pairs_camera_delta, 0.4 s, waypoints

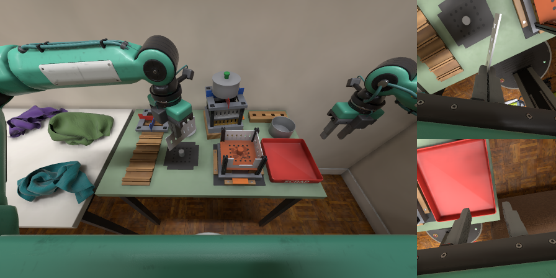R 424 -13 517, 0 63 77, 100 1 0, 48. L -96 -18 455, 0 64 77, 78 48 -40, 1. Base. Head 0 50. Camera 575, 0 -64 -77

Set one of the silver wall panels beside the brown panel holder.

R: position x=-1 y=+0 z=+0 | L: position x=-110 y=+26 z=+54 rotation rx=-0.2 ry=+17.2 rz=+21.2 grip=-1 | base forward=+0 left=+0 turn_left=+0.0
